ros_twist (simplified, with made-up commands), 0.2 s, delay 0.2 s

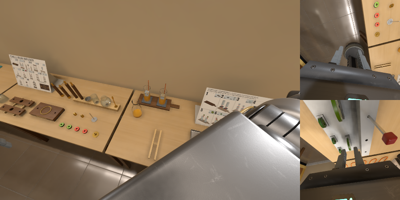R -181 -717 70, -30 -30 -90, 71 -71 0, 24. L 505 394 383, 0 0 -100, 26 -96 0, 42. Base. Head -30 51. Camera 116 -38 834, 54 -31 -78, -50 -87 0

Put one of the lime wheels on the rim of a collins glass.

right_twist: {linear: {x: -0.001, y: -0.001, z: -0.006}, angular: {x: 0.00, y: 0.00, z: 0.00}}
right_gripper: {position: 0.024}
left_twist: {linear: {x: 0.000, y: 0.000, z: 0.000}, angular: {x: 0.00, y: 0.00, z: 0.00}}
left_gripper: {position: 0.042}
cmd_vel: {linear: {x: 0.000, y: 0.000}, angular: {z: 0.00}}
head: {pan: 0.00, tilt: 0.00}
